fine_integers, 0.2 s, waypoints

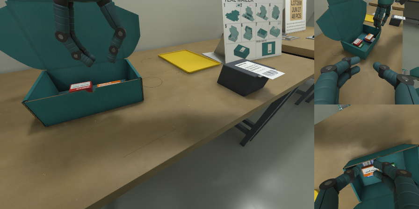R 465 -42 152, 0 1 -100, 29 96 1, 27, tips 0 -22 145, 12 22 147, -12 22 147. L 417 242 192, 34 -74 -58, -91 -42 0, 27, tips 0 23 145, 12 -22 146, -12 -22 146. Base. Head -26 40. Camera 183 -37 235, 69 -34 -64, -44 -90 0
46542,-4225,15172,4610,31068,93,2660,0,-2208,14498,1152,2163,14685,-1152,2161,14677,41718,24237,19221,20379,-13058,10530,2745,0,2265,14520,1152,-2206,14637,-1152,-2174,14619,0,0,0,-4550,6998

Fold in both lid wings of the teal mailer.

46715,-4261,15047,4743,31093,56,2823,0,-2320,14528,1151,2210,14714,-1151,2231,14707,41812,24233,19238,20356,-13116,10512,2688,0,2292,14568,1151,-2195,14688,-1151,-2164,14670,-929,1056,-357,-4510,6997
